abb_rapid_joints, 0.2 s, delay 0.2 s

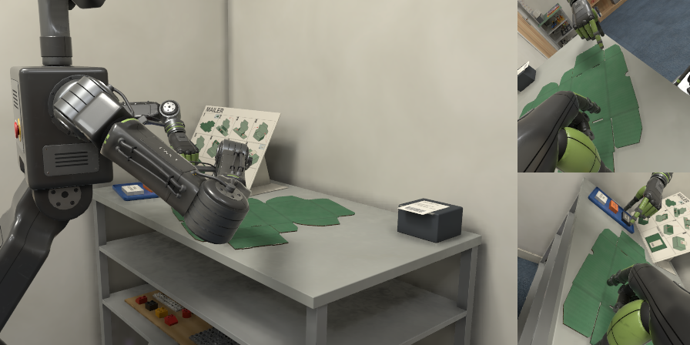R joints 42 47 -58 122 76 -58 -21, 354 -56 53, 3 13 -99, 14 98 14, 72, tips 15 -12 123, 15 105 124, 6 44 75, -9 40 66, -21 39 60. L joints 42 70 -44 98 113 -77 -65, 396 307 86, -7 -7 -100, -11 99 -6, 72, tips 15 12 123, 15 -105 124, 6 -44 74, -10 -40 66, -21 -39 60. Torso joints 432. Base. Camera -149 -1271 442, 45 87 -20, 89 -46 0
T_ROB_R: MoveAbsJ [42.2,46.8,-57.6,122.2,75.5,-58.4,-21.4], vmax, fine, tool0;
T_ROB_R: g_MoveTo 72.0;
T_ROB_R: Set_thumb [15.1,-12.3,123.0];
T_ROB_R: Set_index [15.0,105.5,123.6];
T_ROB_R: Set_middle [6.2,43.9,74.5];
T_ROB_R: Set_ring [-9.5,40.4,66.2];
T_ROB_R: Set_little [-20.9,38.6,59.8];
T_ROB_L: MoveAbsJ [42.0,70.2,-43.9,98.1,113.4,-77.0,-64.7], vmax, fine, tool0;
T_ROB_L: g_MoveTo 71.9;
T_ROB_L: Set_thumb [15.1,12.3,123.0];
T_ROB_L: Set_index [15.0,-105.4,123.7];
T_ROB_L: Set_middle [6.4,-43.8,74.4];
T_ROB_L: Set_ring [-10.1,-40.3,66.3];
T_ROB_L: Set_little [-21.4,-39.0,60.1];
Set_torso [432.0];
Set_base [0.0,0.0,0.0];

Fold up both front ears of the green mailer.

T_ROB_R: MoveAbsJ [42.2,46.8,-57.6,122.3,75.5,-58.4,-21.4], vmax, fine, tool0;
T_ROB_R: g_MoveTo 72.4;
T_ROB_R: Set_thumb [14.9,-12.0,123.1];
T_ROB_R: Set_index [14.9,105.7,124.2];
T_ROB_R: Set_middle [6.3,43.9,74.4];
T_ROB_R: Set_little [-20.7,38.6,59.7];
T_ROB_L: MoveAbsJ [45.3,65.4,-51.8,93.8,115.6,-77.1,-79.4], vmax, fine, tool0;
T_ROB_L: g_MoveTo 71.6;
T_ROB_L: Set_thumb [15.1,12.0,123.1];
T_ROB_L: Set_index [15.4,-105.7,124.2];
T_ROB_L: Set_middle [6.4,-43.8,74.3];
T_ROB_L: Set_ring [-10.2,-40.3,66.8];
T_ROB_L: Set_little [-20.9,-38.5,60.3];
Set_base [-0.1,0.0,0.0];
